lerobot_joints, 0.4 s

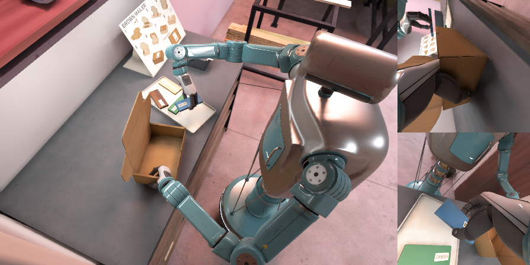R joints 70 33 -53 74 100 -102 -89, 487 -188 107, 4 3 -100, -61 79 0, 44, tips 15 18 124, 21 77 125, 4 77 126. L joints 45 42 -49 94 65 -42 -69, 581 173 23, 66 3 -75, -3 100 2, 4, tips 15 -32 124, 22 -51 125, 5 -52 125. Torso joints 317. Base. Camera 397 540 957, 2 -56 -83, -99 -12 5
{"right_j1.pos": 70.1, "right_j2.pos": 33.2, "right_j3.pos": -53.3, "right_j4.pos": 74.3, "right_j5.pos": 100.5, "right_j6.pos": -102.1, "right_j7.pos": -89.3, "right_grip.pos": 46, "right_thumb_x.pos": 15.4, "right_thumb_y.pos": 18.0, "right_thumb_z.pos": 124.4, "right_index_x.pos": 21.4, "right_index_y.pos": 77.0, "right_index_z.pos": 125.4, "right_middle_x.pos": 3.6, "right_middle_y.pos": 77.1, "right_middle_z.pos": 125.6, "left_j1.pos": 45.4, "left_j2.pos": 41.5, "left_j3.pos": -49.0, "left_j4.pos": 94.4, "left_j5.pos": 64.5, "left_j6.pos": -42.2, "left_j7.pos": -69.1, "left_grip.pos": 4, "left_thumb_x.pos": 15.2, "left_thumb_y.pos": -32.4, "left_thumb_z.pos": 124.1, "left_index_x.pos": 22.4, "left_index_y.pos": -50.6, "left_index_z.pos": 125.4, "left_middle_x.pos": 4.6, "left_middle_y.pos": -51.9, "left_middle_z.pos": 124.6, "t1.pos": 317.3, "forward.pos": 0.0, "left.pos": 0.0, "turn_left.pos": 0.0}

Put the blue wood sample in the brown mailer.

{"right_j1.pos": 70.6, "right_j2.pos": 31.3, "right_j3.pos": -51.4, "right_j4.pos": 75.5, "right_j5.pos": 96.8, "right_j6.pos": -92.7, "right_j7.pos": -72.3, "right_grip.pos": 31, "right_thumb_x.pos": 16.6, "right_thumb_y.pos": 45.0, "right_thumb_z.pos": 117.4, "right_index_x.pos": 21.0, "right_index_y.pos": 61.1, "right_index_z.pos": 122.5, "right_middle_x.pos": 3.9, "right_middle_y.pos": 65.1, "right_middle_z.pos": 122.7, "left_j1.pos": 45.4, "left_j2.pos": 41.5, "left_j3.pos": -49.0, "left_j4.pos": 94.4, "left_j5.pos": 64.4, "left_j6.pos": -42.0, "left_j7.pos": -69.2, "left_grip.pos": 0, "left_thumb_x.pos": 18.3, "left_thumb_y.pos": -58.5, "left_thumb_z.pos": 114.0, "left_index_x.pos": 19.2, "left_index_y.pos": -32.9, "left_index_z.pos": 116.4, "left_middle_x.pos": 4.9, "left_middle_y.pos": -45.0, "left_middle_z.pos": 121.2, "t1.pos": 317.3, "forward.pos": 0.0, "left.pos": 0.0, "turn_left.pos": 0.0}
